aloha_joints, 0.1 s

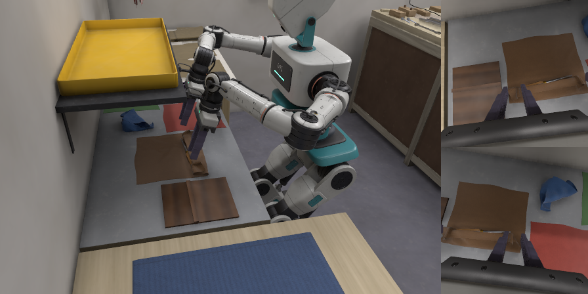R joints 100 11 -89 87 -99 89 -103, 527 3 89, 33 0 -95, -2 -100 0, 34. L joints 96 50 -84 106 82 -89 55, 525 226 88, 32 -1 -95, -2 -100 0, 36. Torso joints 211. Base. Camera 657 1172 756, -19 -80 -56, -97 22 1
[1.684, 0.867, -1.464, 1.843, 1.432, -1.548, 0.953, 0.28, 1.751, 0.195, -1.550, 1.520, -1.720, 1.559, -1.796, 0.27, 0.211, 0.000, 0.000, 0.000]

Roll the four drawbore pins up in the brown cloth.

[1.696, 0.883, -1.453, 1.880, 1.429, -1.558, 0.971, 0.28, 1.767, 0.199, -1.543, 1.546, -1.715, 1.573, -1.776, 0.27, 0.211, 0.000, 0.000, 0.000]
